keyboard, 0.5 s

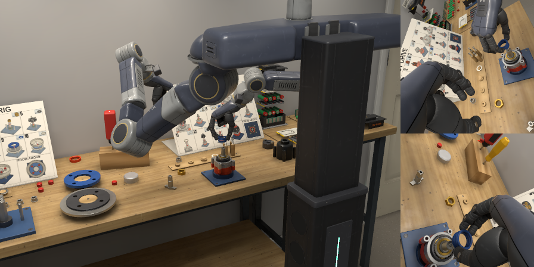R 66 582 1496, 2 100 -1, -94 2 34, 24, tips 15 28 124, 24 67 125, 6 67 125, -10 43 56, -22 42 51. L -134 469 1463, 0 100 0, -73 1 -68, 32, tips 15 -24 125, 24 -70 125, 6 -71 125, -10 -40 66, -21 -39 60. Base. Camera 743, -1 36 93, 100 2 0

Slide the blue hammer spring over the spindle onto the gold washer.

R> d4 f14 s5 j1 x15 L> x1
